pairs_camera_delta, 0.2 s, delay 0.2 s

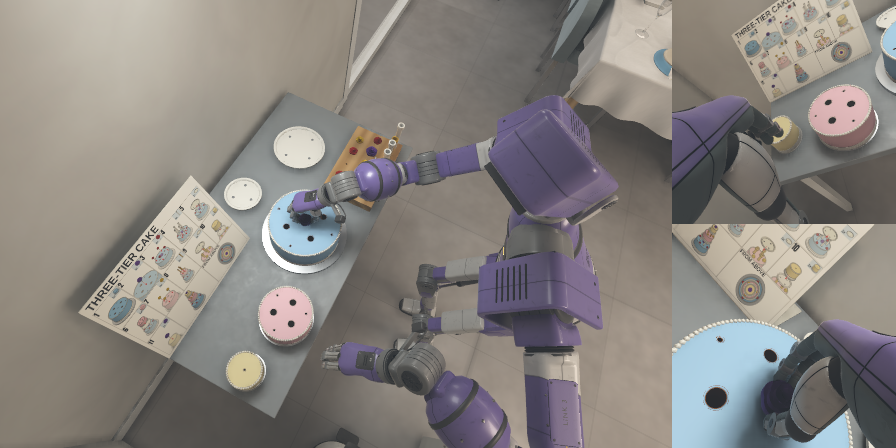R -96 -16 1186, -9 43 90, -99 -14 -3, 32, tips 15 22 124, 23 69 126, 6 68 125, -10 42 56. L 39 308 879, -8 43 90, 98 22 -1, 96, tips 15 12 123, 21 -106 124, 4 -106 125, -13 -107 122. Base. Camera 1901, 8 -43 -90

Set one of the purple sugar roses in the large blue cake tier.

R: position x=-1 y=+1 z=+3 grip=-14 thumb thumb_x=-1 thumb_y=+0 thumb_z=+0 index index_x=+0 index_y=-1 index_z=+0 middle middle_x=+0 middle_y=-1 middle_z=+0 ring ring_x=+0 ring_y=+0 ring_z=+0 | L: position x=+0 y=+0 z=+0 | base forward=+0 left=+0 turn_left=+0.0
